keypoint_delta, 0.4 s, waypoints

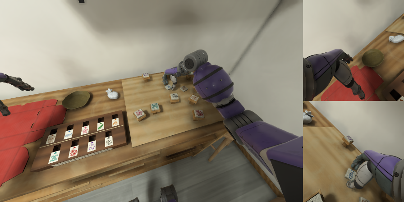R 104 397 455, 0 100 0, -53 0 85, 46, tips 15 16 124, 24 77 125, 6 77 126, -10 40 66. L -483 277 241, 0 100 0, 11 0 -99, 96, tips 15 12 123, 21 -106 124, 4 -106 125, -13 -107 122. Base. Head -16 50. Camera 1230, 0 77 64, 100 0 0

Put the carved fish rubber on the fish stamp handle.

R500509500497500504502500496t500502500i500498500m500498500r500500500 L500500500
